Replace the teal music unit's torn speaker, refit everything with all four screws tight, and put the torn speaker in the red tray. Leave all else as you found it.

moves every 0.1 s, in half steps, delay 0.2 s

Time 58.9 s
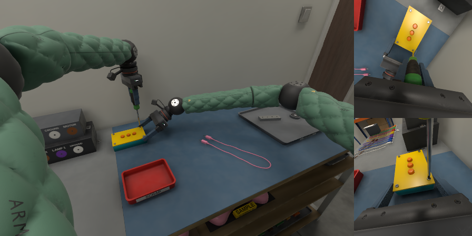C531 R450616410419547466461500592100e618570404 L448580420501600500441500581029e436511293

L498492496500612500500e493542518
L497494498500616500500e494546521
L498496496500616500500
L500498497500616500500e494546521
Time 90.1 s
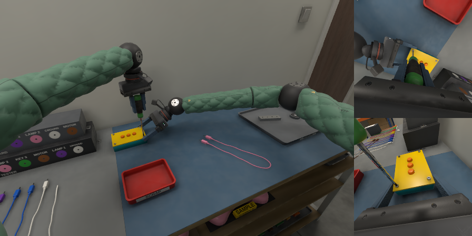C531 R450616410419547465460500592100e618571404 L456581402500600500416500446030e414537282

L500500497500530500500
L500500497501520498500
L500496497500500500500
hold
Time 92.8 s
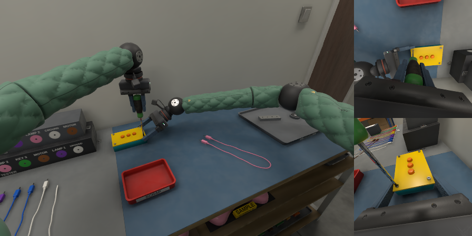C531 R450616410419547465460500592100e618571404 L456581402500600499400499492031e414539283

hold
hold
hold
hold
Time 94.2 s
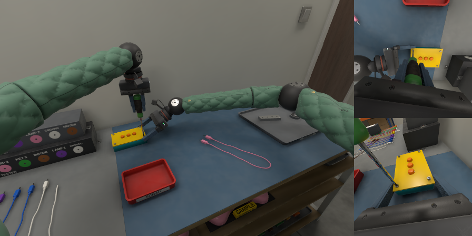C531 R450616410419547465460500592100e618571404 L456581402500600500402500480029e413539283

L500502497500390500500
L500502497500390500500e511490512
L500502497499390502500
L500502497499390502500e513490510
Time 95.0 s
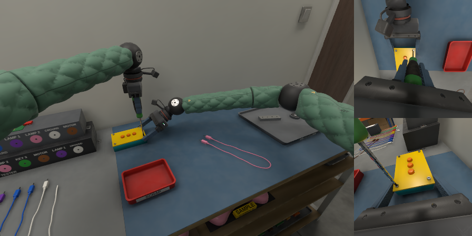C531 R450616410419547465460500592100e618571404 L456581402500600501527501404029e415532281

L500502497497434500500
L501502496499472502500
hold
hold
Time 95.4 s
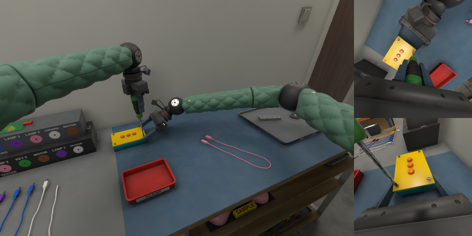C531 R450616410419547465460500592100e618571404 L456581402500600500575500434029e416527281

L500502497497456500500
L500502497497412500500e514494514
L500502497498392499500
L499502494500390500500e514486511
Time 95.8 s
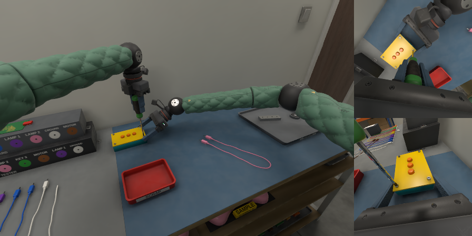C531 R450616410419547465460500592100e618571404 L456581402500600500588500452029e416527281

L501502496499390502500
L501502496497390500500e520482513
L500502497498390499500
L498502496498390499500e518484512
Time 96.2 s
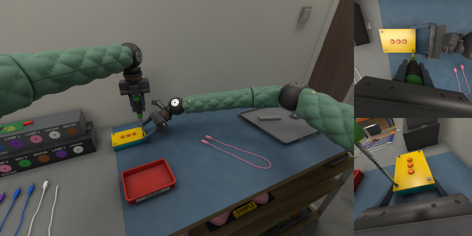C531 R450616410419547465460500592100e618571404 L456581402500600500596500527029e418522280

L500502497500392500500
L501502496499390502500e523480513
L501502496499390502500
L501502496499390502500e526478516
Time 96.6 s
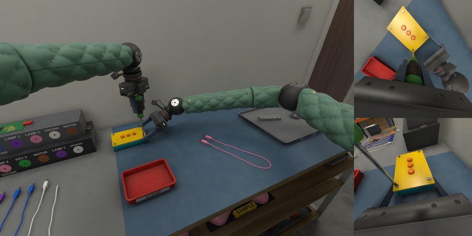C531 R450616410419547465460500592100e618571404 L456581402500600500549499587029e421516279

L500502497497390500500
L500502497497398500500e528480517
L498502496498432499500
L499502494499472502500
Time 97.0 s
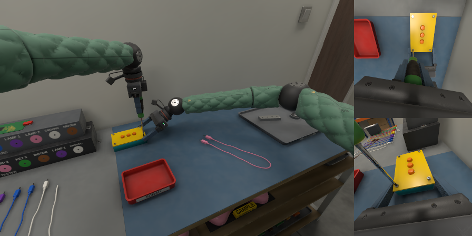C531 R450616410419547465460500592100e618571404 L456581402500600500474500597029e425509279

hold
hold
L500494497497540500500
L501490498499580502500e494536521
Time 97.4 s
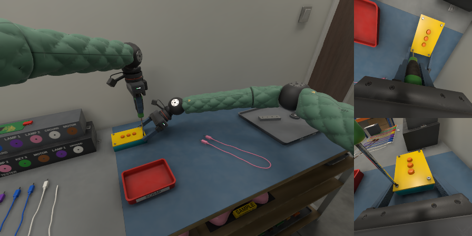C531 R450616410419547465460500592100e618571404 L456581402500600501454499589029e427506279

L501490498500604500500e489542520
L501490496500612500500e486544517
L499496494500614500500e483548518
L498496496500614500500
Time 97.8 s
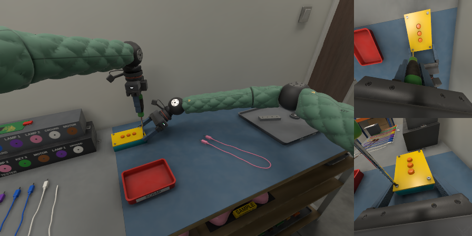C531 R450616410419547465460500592100e618571404 L456580402500600500510500600029e425510279

L498498496500616500500e485548519
L498496496500618500500
L498496496500616500500e492540517
L498498496500614500500
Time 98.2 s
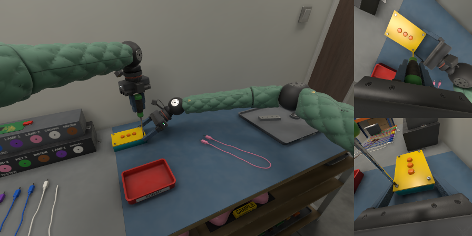C531 R450616410419547465460500592100e618571404 L456580402500600500580500560029e420517279

L500496497500616500500e497538520
L497498498500616500500
L498498499500618500500e498536519
L498498499500618500500
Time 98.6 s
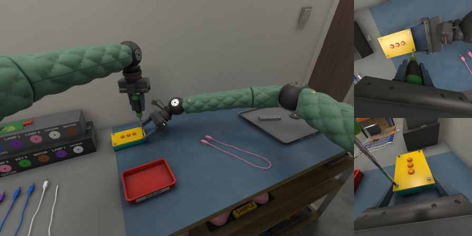C531 R450616410419547465460500592100e618571404 L456580402500600500598500482029e418523280

L500496500500614500500e501534518
L498498499500614500500
L500496497500616500500e501532518
L501498498500618500500
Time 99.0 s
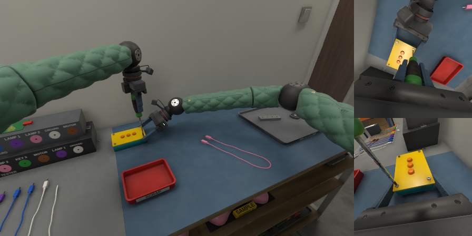C531 R450616410419547465460500592100e618571404 L455580402500600500552500414029e416529281

L500494500500618500500e503528518
L500498500500616500500
L501496498501616498500e502528514
L501498498501616498500
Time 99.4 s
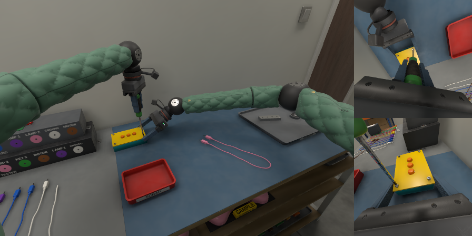C531 R450616410419547465460500592100e618571404 L455580402500600499481499402029e415533282

L501500498500616500500e503528515
L501510498500604500500
L501506498500526500500e506516512
L498502496502438501500
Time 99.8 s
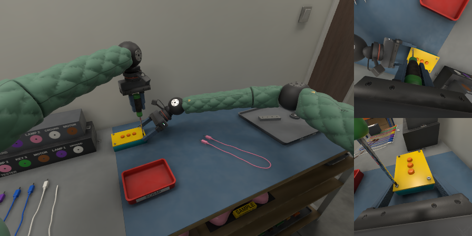C531 R450616410419547465460500592100e618571404 L456581402500600500410500457029e414538283

L498500496502394501500e506494505
L498500496500384500500
L498500496500382500500e509488507
L498500496500384500500
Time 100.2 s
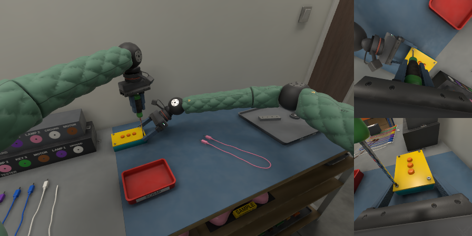C531 R450616410419547465460500592100e618571404 L455581402500600500434500425029e414537283

L498500496500382500500e511488509
L500500497499384502500
L501500496499386502500e513488510
L501500496500384500500e513486510
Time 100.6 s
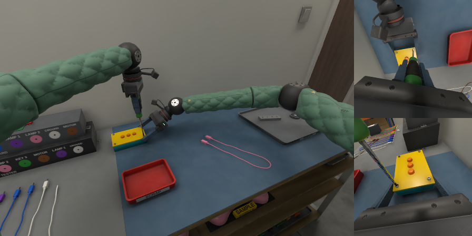C531 R450616410419547465460500592100e618571404 L455581402500600500511500401029e414533282

L499500494500386500500
L501500496500388500500e514488511
L501500496499386502500
L502500497499384502500e519482515
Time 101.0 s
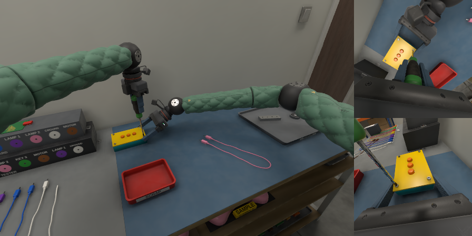C531 R450616410419547465460500592100e618571404 L455581402500600500580500440029e416529281

L502500497499384502500
L502500497500386500500e517482511
L500500497500384500500
L500500497498386499500e520482513
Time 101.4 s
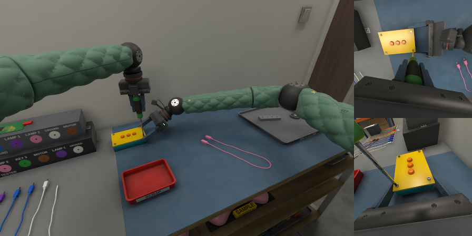C531 R450616410419547465460500592100e618571404 L456581402500600500598500519029e418523280

L501500498498386499500
L501500498500386500500e522482515
L501500498500382500500
L501500498500384500500e524478514
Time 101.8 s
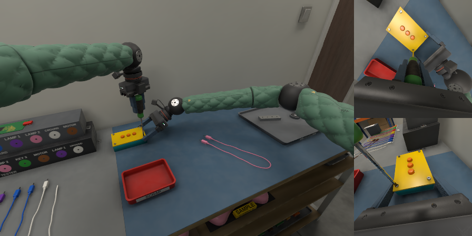C531 R450616410419547465460500592100e618571404 L456581402500600500553500585029e420517280

L501500498500386500500
L500500497500394500500e526480516
L498500499500432500500
L500500497499472502500
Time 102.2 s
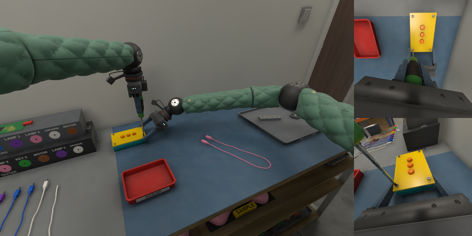C531 R450616410419547465460500592100e618571404 L456581402500600500474500597029e424510279

hold
hold
L498494496500540500500
L501490496500580500500e489536517
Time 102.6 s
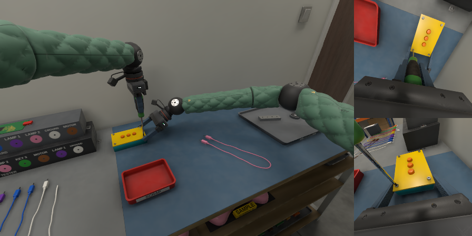C531 R450616410419547465460500592100e618571404 L456581402500600500454500589029e427507279

L501488496500604500500e486540517
L502490494500612500500e485544516
L498494493500614500500e483548518
L497498495500614500500
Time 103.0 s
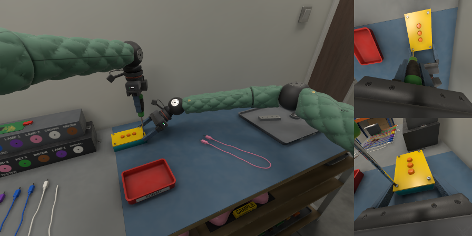C531 R450616410419547465460500592100e618571404 L457580402500600500509500600029e424510279

L498496496500616500500e488546518
L498498496500618500500e491542518
L498496496500616500500
L497498495500614500500e492542517
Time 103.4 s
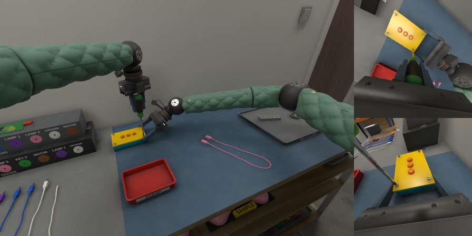C531 R450616410419547465460500592100e618571404 L456580401500600500580500560029e420518279

L497498498500618500500
L498496499500616500500e498536519
L498498499500618500500
L498496499500618500500e499534517
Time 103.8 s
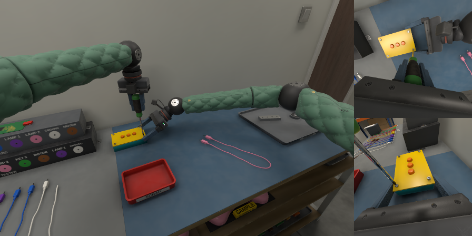C531 R450616410419547465460500592100e618571404 L456580401500600500598500482029e417524280

L497498500500616500500
L497496500500614500500e501532518
L500496500500616500500
L500496500500616500500e502530517
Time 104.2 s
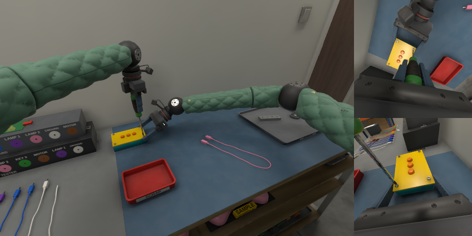C531 R450616410419547465460500592100e618571404 L455580402500600500551500414029e416529281

L500498500500618500500
L500498500500618500500e503530518
L503498500500618500500
L503496500501616498500e505526517
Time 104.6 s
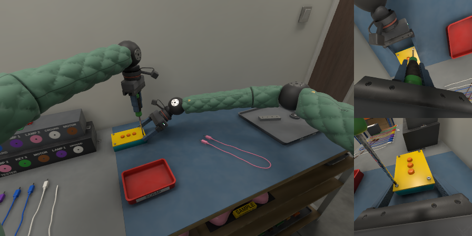C531 R450616410419547465460500592100e618570404 L455580402500600500482500402029e415534282

L503504500501618498500
L501506498502600501500e503528515
L501506496500524500500
L500500497500440500500e507500508
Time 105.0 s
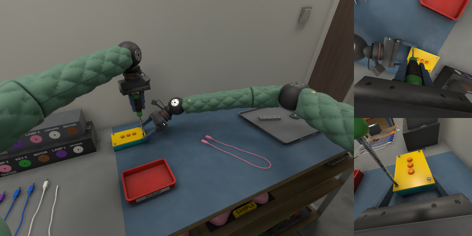C531 R450616410419547465460500592100e618571404 L455581403500600500410500456029e414538283

L498500496500394500500
L498500496500386500500e509492507
L498500496500384500500
L498500496500386500500e509492507
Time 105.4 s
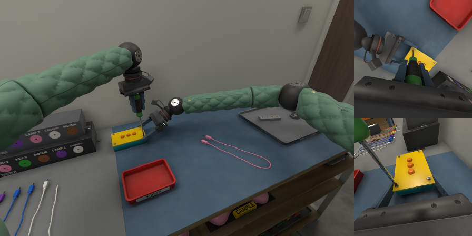C531 R450616410419547465460500592100e618571404 L455581402500600500434500425029e414538283

L499500494500384500500
L499500494500386500500e509488507
L499500494500386500500
L501500496500384500500e511486509
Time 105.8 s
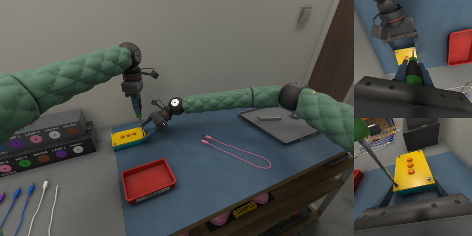C531 R450616410419547465460500592100e618571404 L455581402500600500511500401029e414534282

L502500494500384500500
L501500496500384500500e514486511
L501500496500386500500
L502500497499384502500e517484511
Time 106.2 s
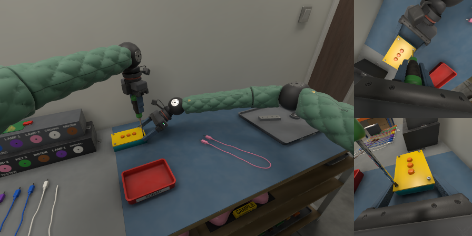C531 R450616410419547465460500592100e618571404 L455581401500600500580500440029e415529281

L502500497499386502500
L502500497499386502500e518482512
L502500497500384500500
L502500497500384500500e520480513
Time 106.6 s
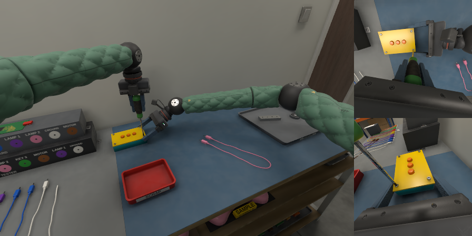C531 R450616410419547465460500592100e618571404 L456581401500600500598500518029e417524280

L501500498500386500500
L503500500500384500500e523480516
L500500500500386500500
L500500500500386500500e525480517
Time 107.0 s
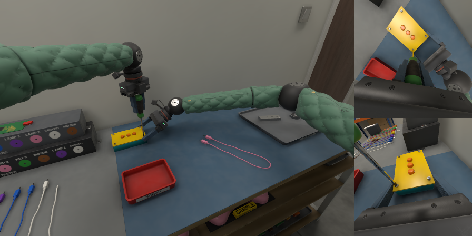C531 R450616410419547465460500592100e618571404 L456581402500600500552500585029e420518279

L500500500500384500500
L500500500499392502500e528478517
L498500499500430500500
L500500497500474500500
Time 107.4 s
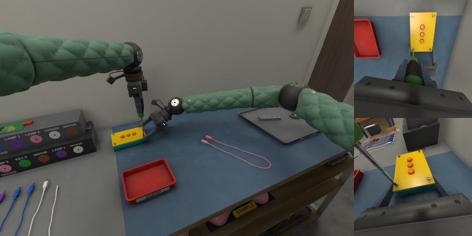C531 R450616410419547465460500592100e618571404 L456581402500600500473500596029e424511279

hold
hold
L501494496500540500500
L501490496500580500500e490536515
